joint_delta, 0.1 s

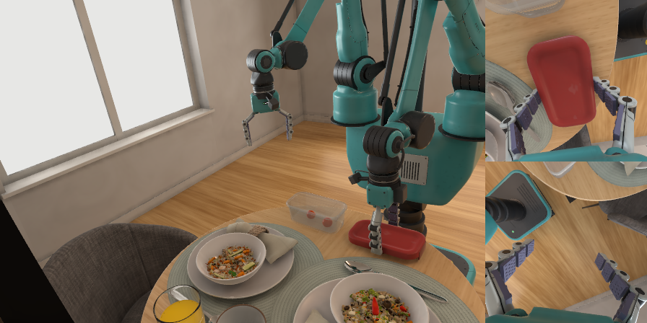R joints 23 7 140 0 90 -68, 360 -317 926, 0 0 -100, 70 -71 0, 116. L joints -14 43 165 -3 91 -76, 450 90 767, 0 6 -100, -100 0 0, 97. Torso joints 135. Camera 1150 330 1328, -65 -64 -41, -65 75 -14

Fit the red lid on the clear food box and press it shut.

L501456464503499499495
